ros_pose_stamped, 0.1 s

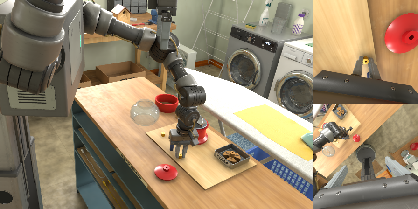R 379 -78 579, 0 0 -100, 0 -100 0, 110. L 525 111 25, 0 5 -100, -100 -8 0, 17. Base. Camera 283 -896 828, 11 87 -49, 99 -7 8
right_pose: {position: {x: 0.3792, y: -0.0775, z: 0.5792}, orientation: {x: -1.000, y: 0.000, z: 0.000, w: 0.000}}
right_gripper: {position: 0.1100}
left_pose: {position: {x: 0.5252, y: 0.1106, z: 0.0248}, orientation: {x: -0.736, y: 0.676, z: 0.019, w: 0.018}}
left_gripper: {position: 0.0170}
base: {forward: 0.0000, left: 0.0000, turn_left: 0.000}

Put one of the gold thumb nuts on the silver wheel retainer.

right_pose: {position: {x: 0.3793, y: -0.0773, z: 0.5791}, orientation: {x: -1.000, y: 0.000, z: 0.000, w: 0.000}}
left_pose: {position: {x: 0.5253, y: 0.1120, z: 0.0377}, orientation: {x: -0.739, y: 0.673, z: 0.019, w: 0.018}}
left_gripper: {position: 0.0122}
base: {forward: -0.0001, left: 0.0000, turn_left: 0.000}
